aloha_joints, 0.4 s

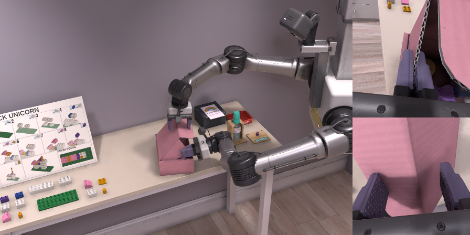R joints 97 10 -99 63 97 -84 -48, 646 -28 186, 6 1 -100, 98 19 6, 69. L joints 78 18 -106 98 -4 -91 109, 624 51 106, 97 18 -19, 18 -98 1, 2. Torso joints 316. Base. Camera 506 1574 1281, 8 -83 -55, -100 -7 -4
[1.355, 0.316, -1.859, 1.711, -0.063, -1.589, 1.900, 0.02, 1.694, 0.174, -1.727, 1.100, 1.701, -1.461, -0.846, 0.74, 0.316, 0.000, 0.000, 0.000]

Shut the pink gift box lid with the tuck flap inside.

[1.355, 0.317, -1.851, 1.714, -0.056, -1.590, 1.903, 0.17, 1.668, 0.145, -1.764, 1.041, 1.713, -1.435, -0.883, 0.64, 0.315, 0.000, 0.000, 0.000]
